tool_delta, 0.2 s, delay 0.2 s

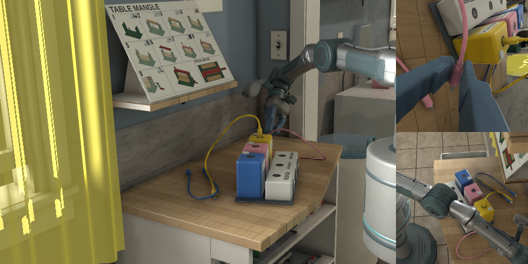R 239 484 1843, -26 63 -73, -69 -65 -31, 13. Base. Camera 596, -1 25 97, 100 4 0

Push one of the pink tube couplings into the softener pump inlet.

R554518512470514541493 B500500500
